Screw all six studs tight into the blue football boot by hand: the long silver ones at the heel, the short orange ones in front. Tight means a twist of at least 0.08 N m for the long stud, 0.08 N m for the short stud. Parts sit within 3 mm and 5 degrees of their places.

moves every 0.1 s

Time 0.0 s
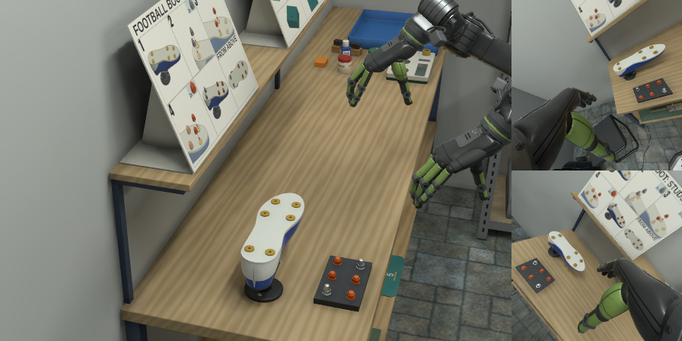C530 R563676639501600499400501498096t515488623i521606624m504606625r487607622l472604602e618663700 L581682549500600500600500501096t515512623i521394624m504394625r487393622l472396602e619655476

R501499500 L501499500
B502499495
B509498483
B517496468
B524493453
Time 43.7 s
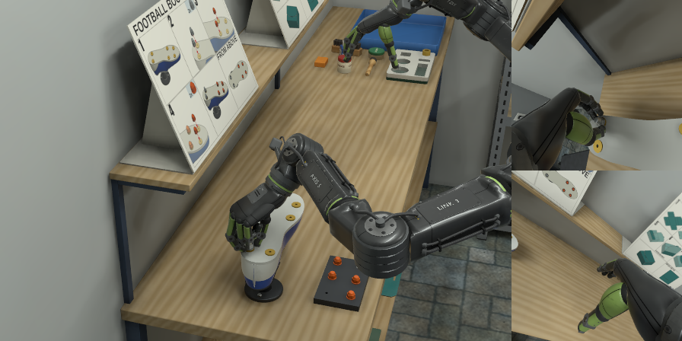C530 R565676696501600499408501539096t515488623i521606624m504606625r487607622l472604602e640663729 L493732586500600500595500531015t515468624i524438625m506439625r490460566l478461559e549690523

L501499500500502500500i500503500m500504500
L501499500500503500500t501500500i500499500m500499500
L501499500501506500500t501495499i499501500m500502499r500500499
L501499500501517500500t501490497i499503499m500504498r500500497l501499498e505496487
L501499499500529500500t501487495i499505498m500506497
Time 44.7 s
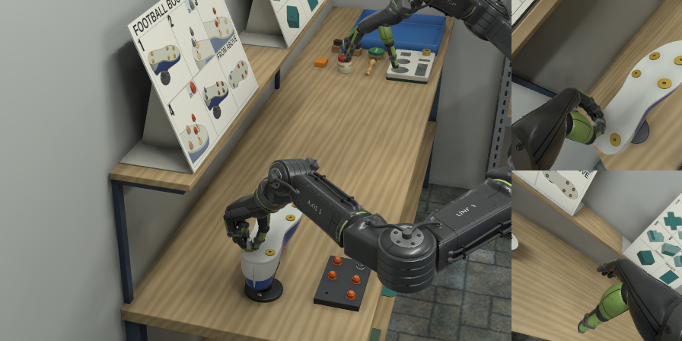C530 R565676696501600499408501539096t515488623i521606624m504606625r487607622l472604602e640663729 L493732586500600500575499434008t517465623i523442624m506441624r491460560l479460555e556686509

L500499499500541500500
L500499500500541500500i500503499r500499497l500499498
L500499500501543499500
L500499500501545499500
L500499500500547500500t497488496r499499499l500499498
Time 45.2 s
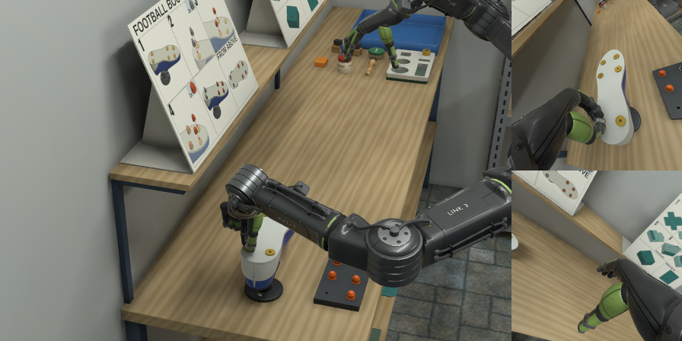C530 R565676696501600499408501539096t515488623i521606624m504606625r487607622l472604602e640663729 L493732586500600500504500400008t517465624i523442624m506441624r491459557l479459552e552688516

L500499500500547500500
L501499501500532499500
L501499501500513499500t496489496r500498499
hold
hold
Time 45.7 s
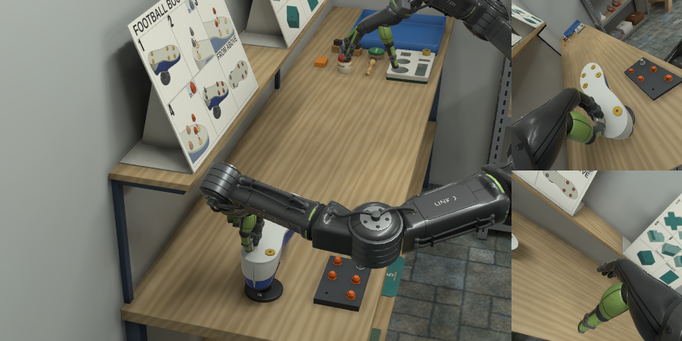C530 R565676696501600499408501539096t515488623i521606624m504606625r487607622l472604602e640663729 L493732586500600500467500406008t517465624i523442624m506441625r490457556l478458551e546688529

L501499501500498500500t497491497m500504498e501497498
L501499501500492500500t499496499i500501500m500502499
L500499501499476500500t500501500i500499500m500499500r500501500
L500499500499460500500t501502500i500497500m500497500
L501499500500455501500
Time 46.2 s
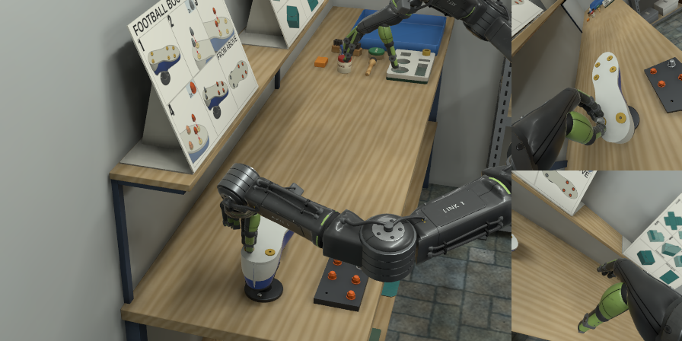C530 R565676696501600499408501539096t515488623i521606624m504606625r487607622l472604602e640663729 L493732586500600499509499400013t517467624i524440624m507439624r490458556l478458551e550688519

L502499500500456501500
L502499500501457500500e512492478
L501498501501458500500
L502498501500458500500
L501499501500457501500
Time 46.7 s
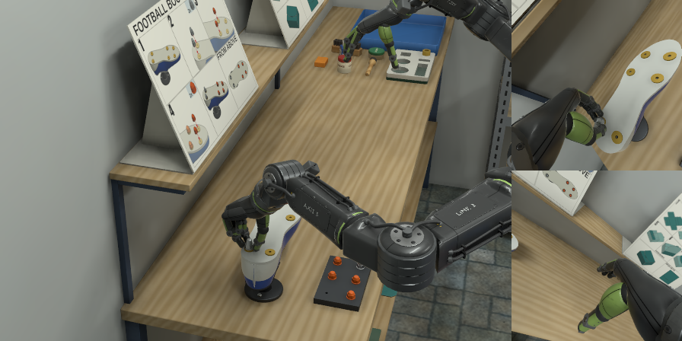C530 R565676696501600499408501539096t515488623i521606624m504606625r487607622l472604602e640663729 L493732586501600499578499437014t517468624i523439624m507438624r490458556l478458551e556685509

L501499500500456501500t499501500m500499500r500501502l500501501
L501499501500454500500i500498501m500499501r500501504l500502505
L500498500500452500500l501502505
L500498500500450501500l500500503
L501499500499453501500t499501500i500499500r500500504l500500502
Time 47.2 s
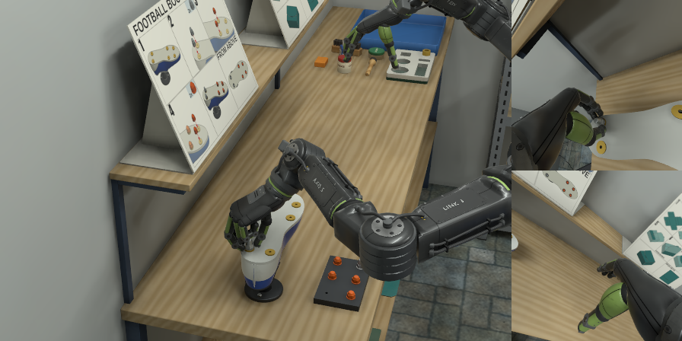C530 R565676696501600499408501539096t515488623i521606624m504606625r487607622l472604602e640663729 L493732587500600501598500521016t516469624i523438625m507437625r490459560l478460555e550687518

L501500500499471500500l500500502
L501499500499489499500m500499500
Lr500500502l500500502
Lr500500502
L501500499500500500500l500500502
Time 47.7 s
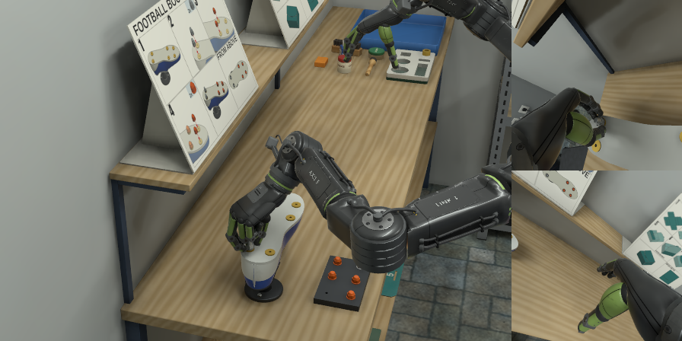C530 R565676696501600499408501539096t515488623i521606624m504606625r487607622l472604602e640663729 L493732587500600500593500537018t516469624i524437625m507436625r490459564l478460558e548688525

Lr500500502l501500501
Lt499497500i500504500m500505500r500501501l501501501
L501499499500501500500
L502499499500502500500t500497501m500505500
L502499499500503500500t500497500i500503500
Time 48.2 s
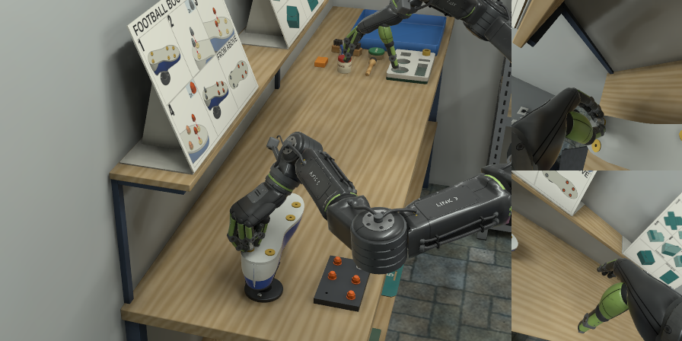C530 R565676696501600499408501539096t515488623i521606624m504606625r487607622l472604602e640663729 L493732586500600500593500536012t515467624i524441625m507440626r490460566l479461559e548689525

L501499499500511500500t500497499i500501500m499503499
L501499500500523500500t501492497i499503499m499505497r500499498l500499498
L501499499500535500500t501487496i499505498m499507497r500500497l501500497
L501499499500545499500t500488496e514493471
L501499500501548500500t499488496i499505498m500507497r500500497l501500497
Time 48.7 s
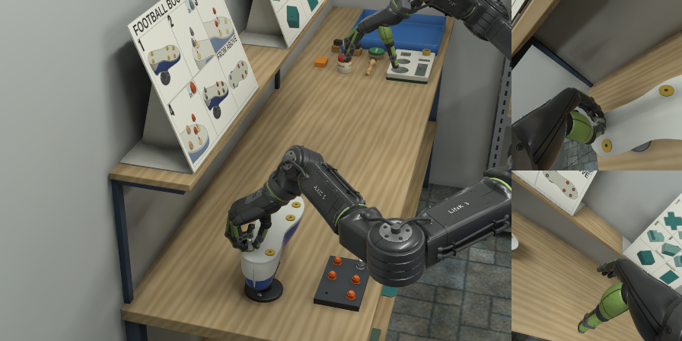C530 R565676696501600499408501539096t515488623i521606624m504606625r487607622l472604602e640663729 L493732586501600499597499477009t518465624i524442625m505442625r491460563l479461557e553687514

L501499501501546500500t498488496i499506498r500500497e510492482
L501499501501543500500t496491497i499505498m501505498l500500498
L501499502501542500500t495493498m501503499r500500497l500500498
L502499503500541500500t494491497l500500498
L503499503500542500500t499490497i498510497r499499497l500499498
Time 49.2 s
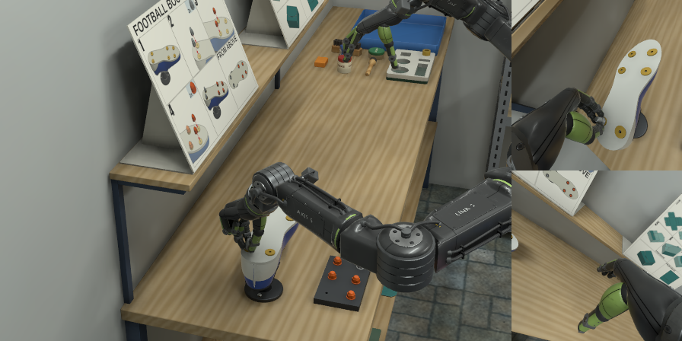C530 R565676696501600499408501539096t515488623i521606624m504606625r487607622l472604602e640663729 L493732586500600500551499414007t513465623i524441625m506445624r491460559l479461553e556685509

L503499502500543500500l500499498
L503499501500545500500t503489497i498508498
L503499501500549499500r500499499l500499499
L503499501500548499500
L504499501500531500500
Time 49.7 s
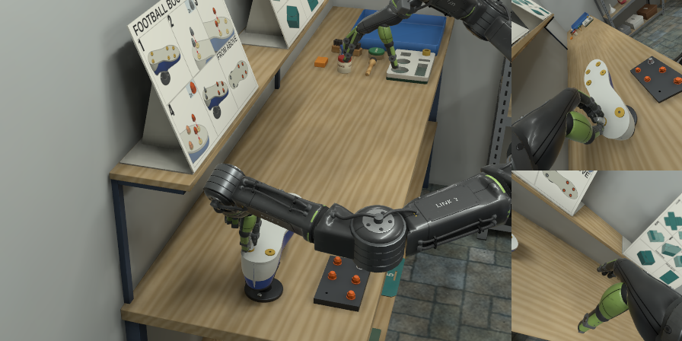C530 R565676696501600499408501539096t515488623i521606624m504606625r487607622l472604602e641663729 L492732586500600501471501404007t513465624i523442625m506444624r490459557l478459551e547688525

Lt503490497i499507498r500499499l500499499
L503499499499502500500t504490497i499505498m500501500
Lt504491497m501500500r500499499
Lt504492498
Lt503494498i499504499
L503499500499498500500t501498500i500501500m499500500
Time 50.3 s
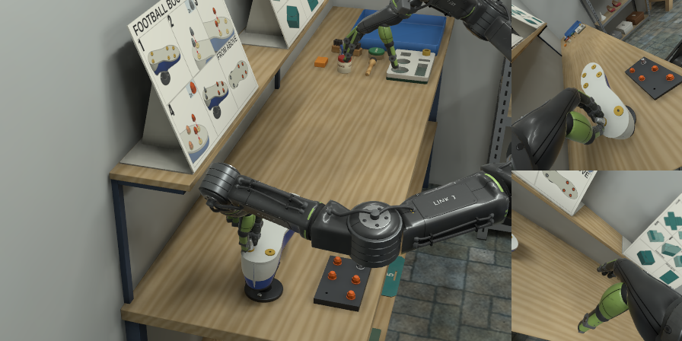C530 R565676696501600499408501539096t515488623i521606624m504606625r487607622l472604602e641663729 L493732586500600501467501406008t513466624i523442625m507444625r490458556l478458551e546688528

L503499499499492500500t500501500i500499500m499499500e502498492
L502500499499474500500t500502500i500496500m499497500
L502500499499457500500t501503500i500495500m500496500
L502499498499453500500
L501498499500455501500e515492471
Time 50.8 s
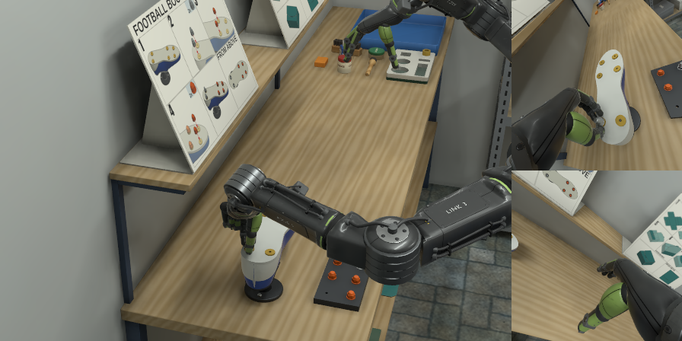C530 R565676696501600499408501539096t515488623i521606624m504606625r487607622l472604602e641663729 L493732586501600499519499402016t513470624i523437625m506440625r490458556l478458551e552687515

L501499500501458501500
L501499501501459501500m500498500r500501502l500501501
L501499501500459500500t501500500l501503503
L501498500500458500500t502500500m500498500r500502506l500501504
L501498500500457501500r500501504l500501503
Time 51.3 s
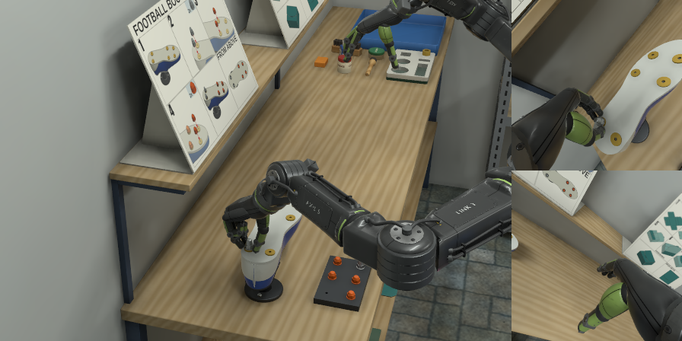C530 R565676696501600499408501539096t515488623i521606624m504606625r487607622l472604602e640663729 L493732586501600500583499444018t514470624i523437625m506438625r490459559l478460553e556684509

L501498501500454501500m500499500l500500506
L501499501500451500500r500500502
L501499500500448500500r500500502
L501499500500447500500
L502499500499459500500r500500502
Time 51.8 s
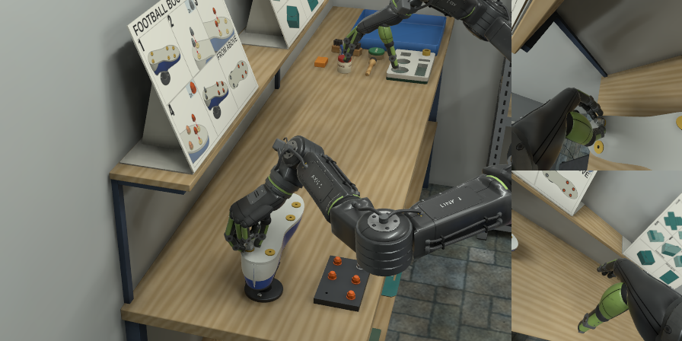C530 R565676696501600499408501539096t515488623i521606624m504606625r487607622l472604602e640663729 L493732586500600501594500533018t515470624i523437625m506437625r490460563l478460559e548687523

L502499500498480500500r500500502
hold
Lr500500502
hold
hold
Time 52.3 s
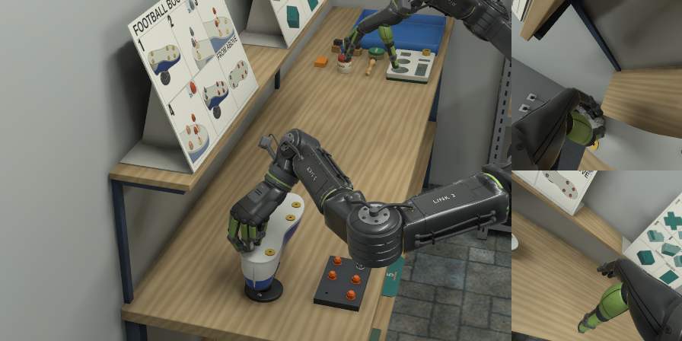C530 R565676696501600499408501539096t515488623i521606624m504606625r487607622l472604602e640663729 L493732586500600500587500549018t515470624i523437625m506437625r490460566l478460559e546688528

Lt500496500i500504500m501504500
L501499500501501500500
L501499499501503500500t500496500i500505500
L501499499500506500500t500499500i500501500m499500500
L501499499500516500500t501494498i500502499m499502499r500500499l501500499
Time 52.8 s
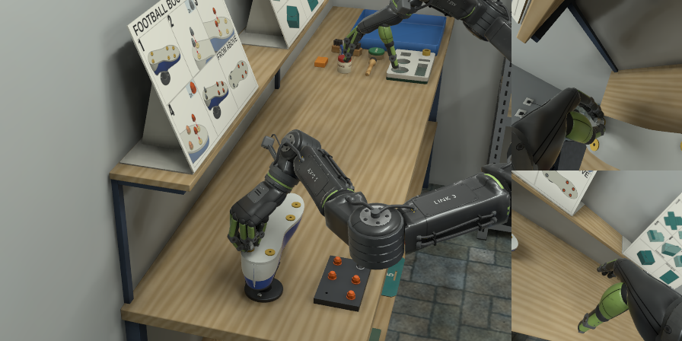C530 R565676696501600499408501539096t515488623i521606624m504606625r487607622l472604602e640663729 L493732587500600500591500542012t515467624i523441625m506439625r490460566l478460559e547688527

L501499499500528500500t501489496i499504498m499504498r500500497l501500497e509495476
L501499499500538500500t501487496i499505498m500505498
L501499499500544500500m500506498r500500497
L500499499500546500500t499488496r500500497l500500498
L500499499500547500500t498491497m500504499l500500498
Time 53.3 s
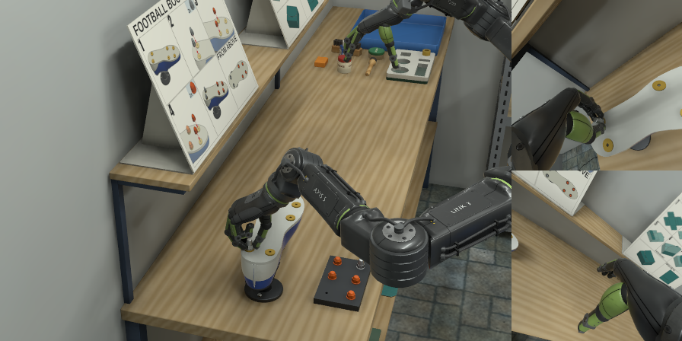C530 R565676696500600499408501539096t515488623i521606624m504606625r487607622l472604602e640663729 L494732586500600499594499467008t517465624i523442625m506441624r491460562l479460555e554686512

L500499499501545499500t498489497r500500497l500499498
L500499499501542499500t498488496m500504498r500500497l500499498
L500499499501540500500l500499498e500499500
L500499499501540500500r500499497l500499498
L500499500501542500500
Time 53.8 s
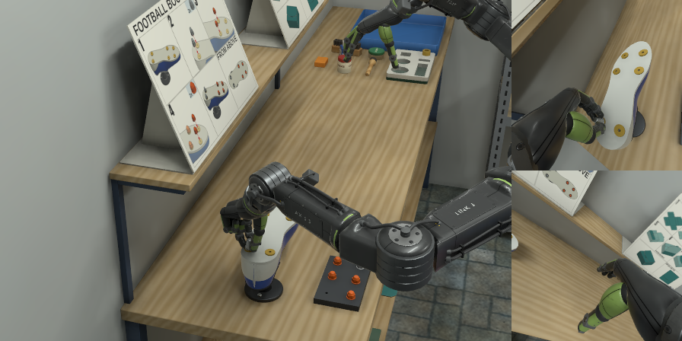C530 R565676696501600499408501539096t515488623i521606624m504606625r487607622l472604602e640663729 L493732586500600499543499410008t516465624i523442625m506441624r491459558l478459552e555686510

L500499500500545500500
L500499500500547500500r499499499l500499499
L500499501501547499500
L500499501501538499500
L501499501500520500500t497489496r500498499
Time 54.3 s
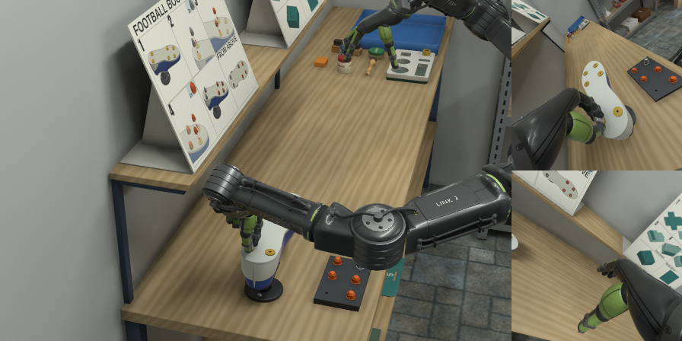C530 R565676696501600499408501539096t515488623i521606624m504606625r487607622l472604602e640663729 L493732586500600500469500405008t517465624i523442625m506441624r490458556l478458551e547688527

L501499501500506500500
hold
hold
L501499501499498500500t499494498i500503499m500503499
L501499501499492500500t500499500i500501500m500501500
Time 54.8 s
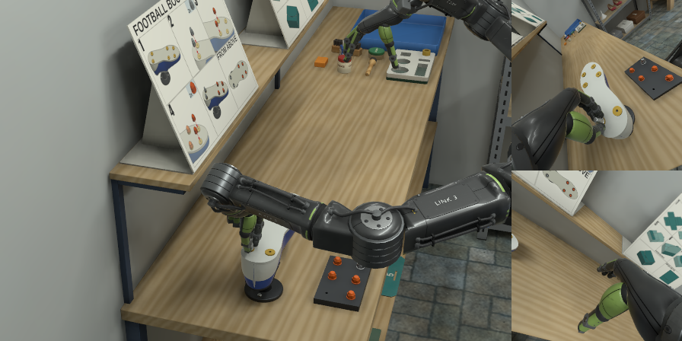C530 R565676696501600499408501539096t515488623i521606624m504606625r487607622l472604602e640663729 L493732586500600500469500405009t516465624i523442625m506441624r490457556l478458551e547688528

L501499501500476500500t500502500i500498500m500498500e508498476
L501499501500460500500t500502500i500497500m500497500
L501499500500455500500
L502499500500456500500m500499500
L502499500501457501500
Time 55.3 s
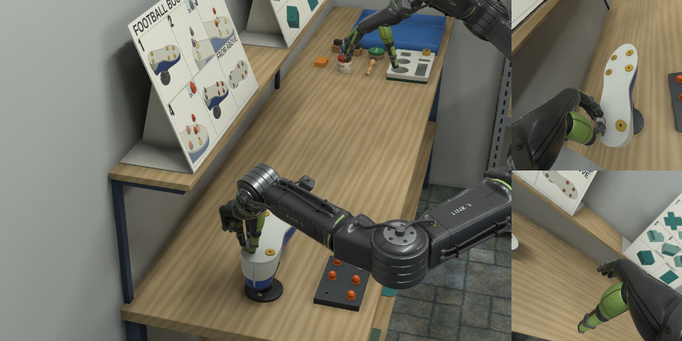C530 R565676696501600499408501539096t515488623i521606624m504606625r487607622l472604602e640663729 L493732586500600499541499409014t516468624i524439625m506438624r490457556l478458551e554686512

L501498501501459501500m500501500
L501498501501460500500
L501498501500459500500
L501499501500458500500
L501499501500456500500t500501500i500499500m500499500r500501502l500501501
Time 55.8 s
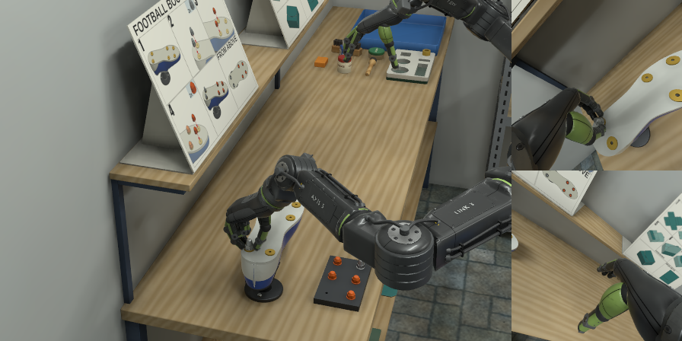C530 R565676696501600499408501539096t515488623i521606624m504606625r487607622l472604602e640663729 L493732586501600500593500463014t516468624i524439625m506439624r490457556l478458551e555685510

L501499500500453500500l500500502
L500498500500450501500
L500499500499451500500i500499501m500499501r500501502l500500503
L501499500499467500500l500500501e487502530
L502499500499486500500r500500502l500500502
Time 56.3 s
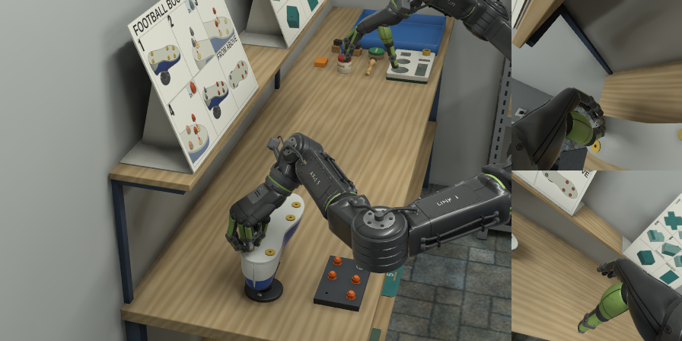C530 R565676696501600499408501539096t515488623i521606624m504606625r487607622l472604602e640663729 L493732587499600501593500536016t516469624i524437626m506437625r490459559l478458554e548688524

Lt499501500r500500502l501502503
Li500499500m500499500
Lr500500502l500501502
Lr500500502l500500502
Lt500496500i500505500m500505500r500501505l501501503
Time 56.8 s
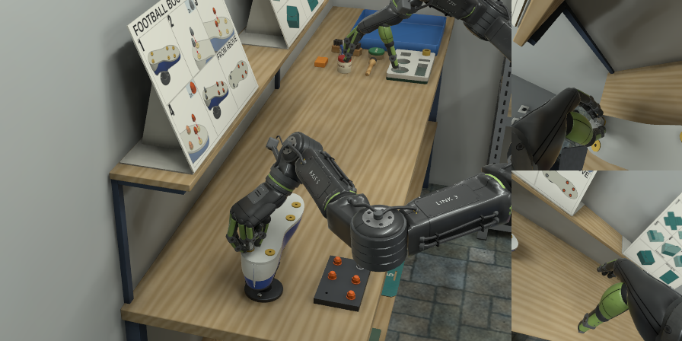C530 R565676696501600499408501539096t515488623i521606624m504606625r487607622l472604602e640663729 L493732586500600500593500538018t515470624i524437626m506436625r490458562l478460558e548687525

L500499500500501500500m500505500
L501498499500502500500i500505500
L501498499500503500500t500500499i500501500m500500499
L501499499500508500500t500495499i499503499m500502499r500500499l500500499
L501499499500520500500t501489497i499505498m500505498r500500497l500500497
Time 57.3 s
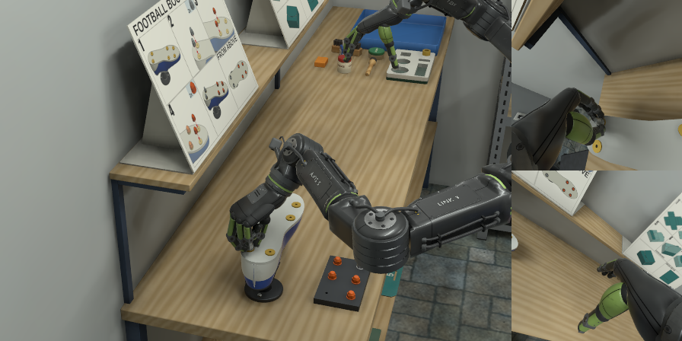C530 R565676696501600499408501539096t515488623i521606624m504606625r487607622l472604602e640663729 L493732587500600500596500527010t515467624i523442625m506440625r490460565l479461559e548687523

L501499499500532500500i499505498m500505498
L501499499500543499500t500489496m500506497r500500497
L501499499500549499500t499488496i499505498r500500497l501499497e515494472
L501499500501547500500t498491497i499505498m500505498e512490478
L501499501501544500500t496494498i499505498m501503499r500500497
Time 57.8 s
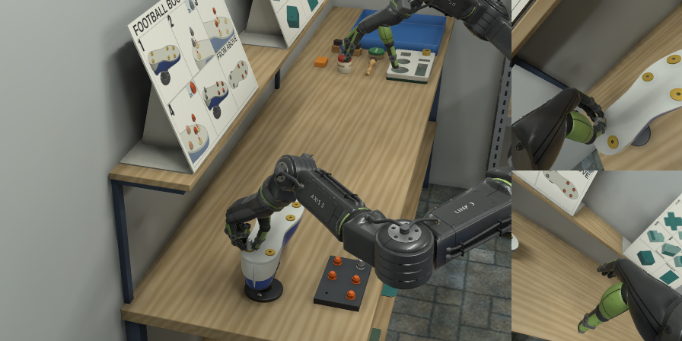C530 R565676695501600499408501539096t515488623i521606624m504606625r487607622l472604602e640663729 L493732586501600500586499449008t518465624i524442625m506442624r490460561l479460555e555684510

L501499501500542500500t495493498r500500497l500500498
L501499500500541500500t497491497l500500498
L501499500501541500500t498489496i499505498m500503498r499499497l500500498
L501499500501543500500t498488496l500499498
L501499500500544500500
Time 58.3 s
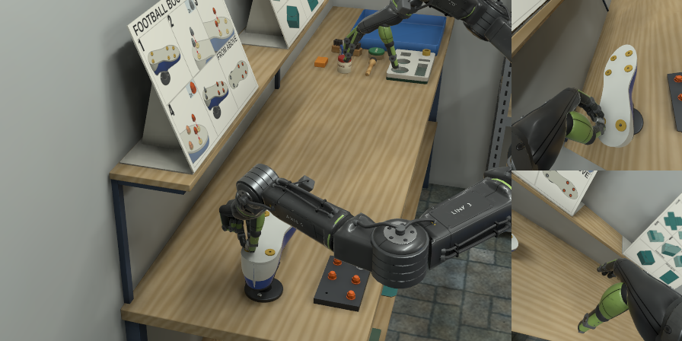C530 R565676696501600499408501539096t515488623i521606624m504606625r487607622l472604602e640663729 L493732586501600500524500403008t516465624i524442625m506441624r490459557l479459552e554686512

L501499500500547500500m500504499r500499499l500499499
L501499501500550500500
L502498501500535500500e484497537
L502498501500515500500r500498499
hold
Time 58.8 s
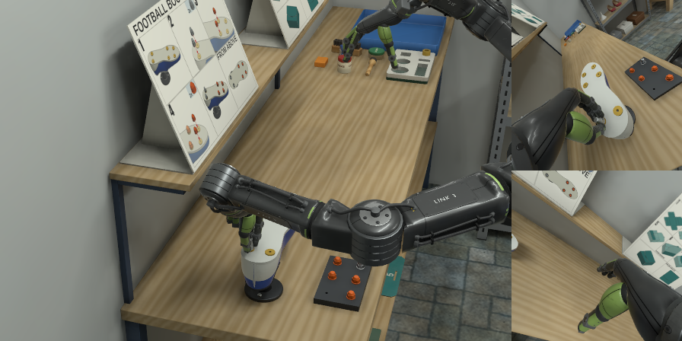C530 R565676696501600499408501539096t515488623i521606624m504606625r487607622l472604602e640663729 L493732586500600501467501406008t516465624i524442625m506442624r490457556l478459551e546687528

hold
hold
hold
L502499501500498500500t498493498i499503499m500502499
L502499501500492500500t500499500i500501500m500501500
L501499501499477500500t500502500i500498500m500498500
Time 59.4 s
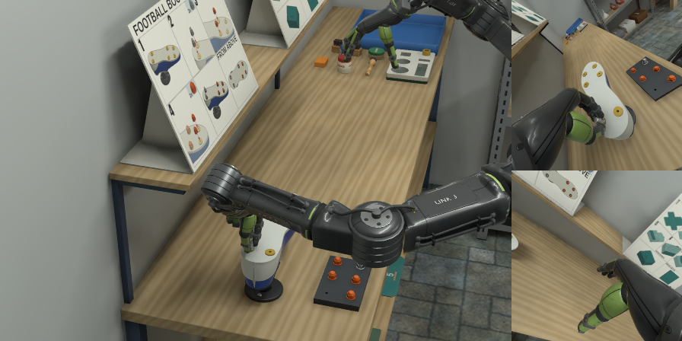C530 R565676696501600499408501539096t515488623i521606624m504606625r487607622l472604602e640663729 L493732586500600501472501404009t516466624i524443625m506442624r490457556l478459551e547687526

L501499500499461500500t500502500i500497500m500497500e515499465
L501499499500455500500
L501499499501456501500
L501499500500458501500
L501499501500460500500
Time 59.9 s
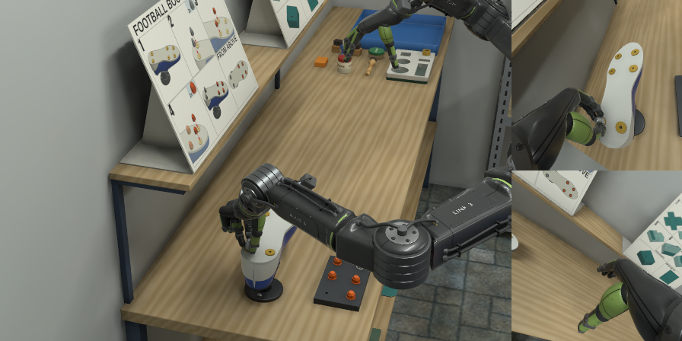C530 R565676696501600499408501539096t515488623i521606624m504606625r487607622l472604602e641663729 L493732586500600499547499412014t516469624i524440625m506439624r490457556l478459551e555685510

L501499501501460500500
L501498500501459501500
L501498500500458501500
L501498500500455500500i500499501m500499501r500502502l500501502
L500498500500453500500i500498501r500502503l500500502
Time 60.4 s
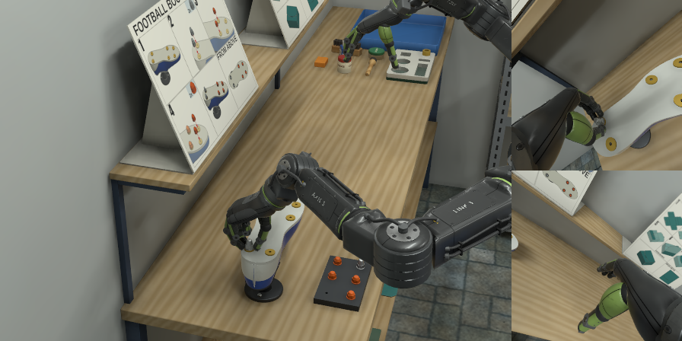C530 R565676696501600499408501539096t515488623i521606624m504606625r487607622l472604602e640663729 L493732586501600500596500471014t516469624i524439625m506439624r490457556l478459552e554685511

L500499501500452500500t500501500m500498501r500503504l500501503e483502531
L501499500499454500500i500499500l500500503
L501498499499466500500m500499500r500500502l500500502
L501499500499480500500r500500503l500500502
L501499499499490500500i500499500r500499503
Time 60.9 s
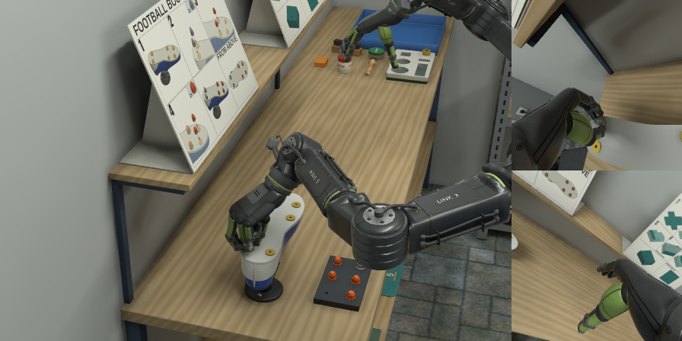C530 R565676696501600499408501539096t515488623i521606624m504606625r487607622l472604602e640663729 L493732587500600500593500538017t516469624i524438625m506437625r490459561l478459555e547686524

Lt499500500m500499500r500500504l500500502
L501499499r500500502
Lr500500502l500500502
Lt500496500i500505500m500505500r500500502l501502503
Lm500505500
